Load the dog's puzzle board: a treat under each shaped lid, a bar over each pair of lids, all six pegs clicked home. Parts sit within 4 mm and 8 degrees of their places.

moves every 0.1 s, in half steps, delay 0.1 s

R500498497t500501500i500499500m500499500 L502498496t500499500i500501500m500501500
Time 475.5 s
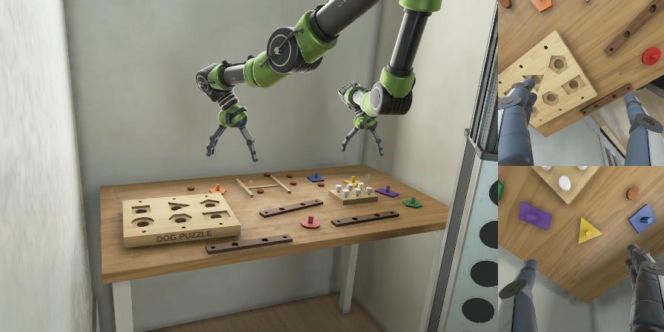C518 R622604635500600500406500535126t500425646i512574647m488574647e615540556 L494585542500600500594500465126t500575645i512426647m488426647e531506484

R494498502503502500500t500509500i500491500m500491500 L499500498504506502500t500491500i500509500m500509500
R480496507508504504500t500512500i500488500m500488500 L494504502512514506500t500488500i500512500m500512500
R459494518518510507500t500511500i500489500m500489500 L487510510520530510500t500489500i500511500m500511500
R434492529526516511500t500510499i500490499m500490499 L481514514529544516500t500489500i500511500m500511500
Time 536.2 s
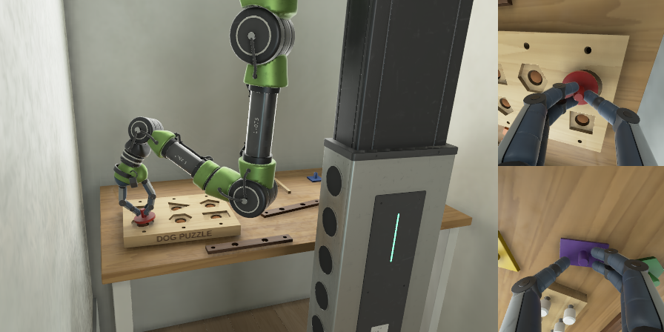C518 R642632609500600500580500440031t500475646i512523647m488524647e621592521 L431621512520598506406521474005t500512645i512488646m488490646e510593481

L496504498
L490508497500500497500
L488510497499500498500
L488508497498500501500
L495508496497500510500
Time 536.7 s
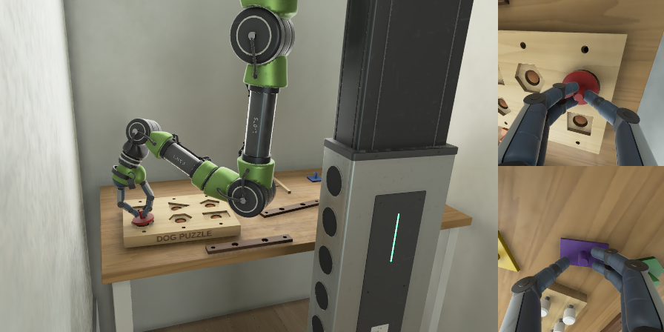C518 R642632609500600500580500440031t500475646i512523647m488524647e621592521 L429622512521598506406521474005t500512645i512488646m488490646e509593482

L503510498496500518500
L510512500494500522500
L512514503494500525500
L510510503494500519500
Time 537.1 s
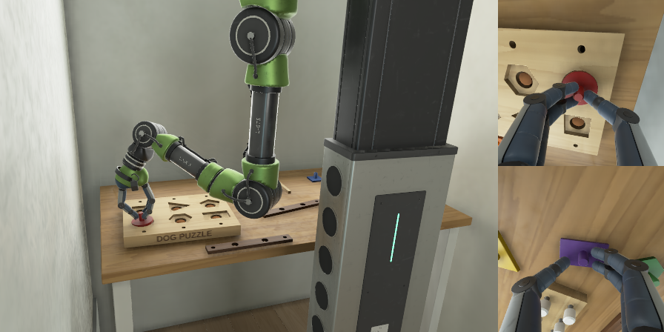C518 R642632609500600500580500440031t500475646i512523647m488524647e621592521 L429624512512599503404512473005t500512645i512488646m488490646e513593480

L507506500497500512500
hold
hold
hold
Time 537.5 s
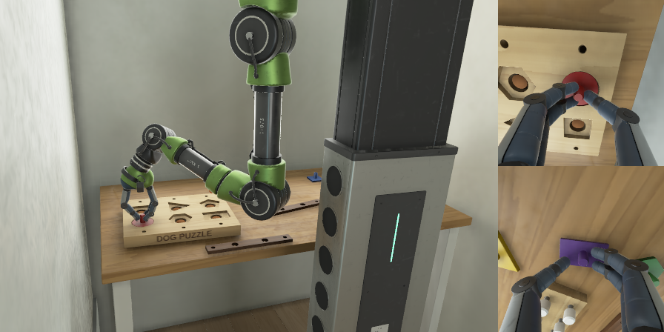C518 R642632609500600500580500440031t500475646i512523647m488524647e621592521 L430625512505600501404505473005t500512645i512488646m488490646e517593478

Rt500505500i500494500m500494500 Lt500496499i500503499m500503499
R502500499 Lt500499500i500501500m500501500
R503500498t500505500i500494500m500494500 L499496498t500501500i500499500m500499500
Rt500505500i500494500m500494500 L499490498t500502500i500498500m500498500
Rt500505500i500494500m500494500 L499482498t500503500i500496500m500496500
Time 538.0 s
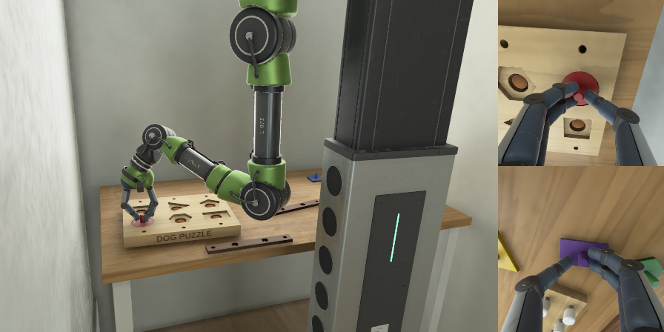C518 R643632609500600500580500440021t500480646i512517647m488518647e621592521 L430625512505600501404505473007t500513645i512487647m488489647e517593478

Rt500505500i500494500m500494500 L500472497t500505500i500495500m500494500
Rt500505500i500494500m500494500 L504460495t500505500i500495500m500494500
Rt500505500i500494500m500494500 L511448482498502501500i500498500m500496500
Rt500503500i500494499m500494499 L519440466500506503500
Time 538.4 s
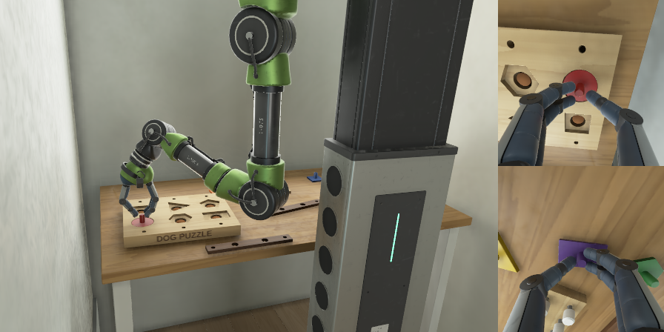C518 R643632609500600500580500440010t500485646i512512647m488512647e621592521 L430621512504600501404505473016t500517645i512483647m488484647e517593478

R499492498t500502499i500497499m500497499 L532450443499508506500
R499482498t500505497i500495497m500496497 L542464429499510506500
R496468498t500507497i500494497m500495497 L540484430499510506500
R486454498500498500500 L532498443498508504500
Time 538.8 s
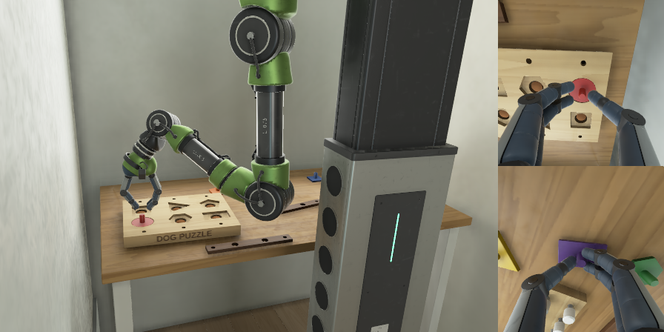C518 R643631609500600500580500440007t500486646i512510647m488510647e621592522 L434613505502600501403502477019t500519645i512482647m488482647e522592476

R460440497502492499500 L521508462498506504500
R430432497502486499500 L512512479
R400438493503480498500
R380450490503476498500
